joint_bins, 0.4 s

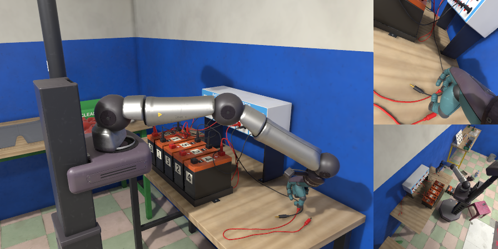R joints 36 88 -4 32 -139 -77 64, 602 -281 876, -6 3 -100, 41 91 0, 11, tips 17 29 106, 17 65 108, 6 44 74, -10 40 66, -21 39 59. Torso joints 829. Base. Camera -216 -892 1502, 49 81 -32, 85 -53 -2

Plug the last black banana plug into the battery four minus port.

128 127 128 137 129 134 123 29 128 128 128 128 128 128 128 128 128 128 128 128 128 128 128 128 128 128 128
